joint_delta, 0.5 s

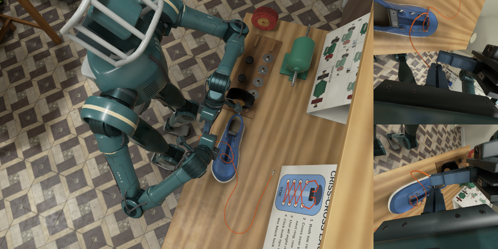R joints 29 42 -16 126 -91 93 -120, 370 -134 216, 6 67 -74, 6 74 67, 2. L joints 66 14 -67 112 -104 76 85, 340 -119 215, -5 -61 -79, -8 -79 61, 3. Torso joints 408. Base. Camera 471 -415 1252, -19 28 -94, 94 32 -10

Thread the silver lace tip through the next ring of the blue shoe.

R505500496500498503503507 L500500500500500500500497 B500500500
